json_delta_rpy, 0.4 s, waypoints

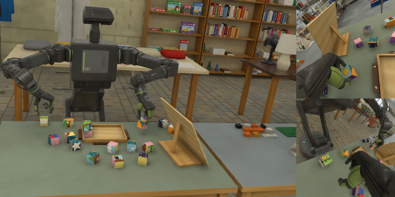R 463 -300 103, 1 -1 -100, -38 92 -1, 34, tips 15 13 124, 15 80 125, 7 43 75, -10 41 66, -21 39 59. L 543 199 77, 6 -10 -99, -86 -51 0, 23, tips 14 -20 124, 15 -72 125, 6 -44 71, -9 -41 63, -21 -40 57. Base. Camera 2011 -310 742, -89 32 -33, 30 95 11

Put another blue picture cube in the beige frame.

{"right": {"position": {"x": -0.1, "y": 0.5, "z": 0.3}, "rotation": {"roll": -0.1, "pitch": 0.0, "yaw": 0.0}, "thumb": {"thumb_x": -0.1, "thumb_y": 0.1, "thumb_z": 0.0}, "index": {"index_x": 0.0, "index_y": 0.2, "index_z": 0.0}, "middle": {"middle_x": 0.0, "middle_y": 0.0, "middle_z": -0.8}, "ring": {"ring_x": 0.0, "ring_y": 0.0, "ring_z": 0.1}, "little": {"little_x": 0.8, "little_y": -0.2, "little_z": -0.7}}, "left": {"position": {"x": 15.4, "y": -69.6, "z": 28.9}, "rotation": {"roll": 2.1, "pitch": 1.1, "yaw": -8.8}, "grip": 0.08, "thumb": {"thumb_x": 0.4, "thumb_y": -3.5, "thumb_z": -0.4}, "index": {"index_x": 0.3, "index_y": 2.5, "index_z": -0.6}, "middle": {"middle_x": -0.1, "middle_y": 0.1, "middle_z": 0.6}, "ring": {"ring_x": 0.0, "ring_y": -0.1, "ring_z": -0.1}, "little": {"little_x": 0.2, "little_y": 0.0, "little_z": -0.1}}, "base": {"forward": 0.0, "left": 0.1, "turn_left": 0.0}}
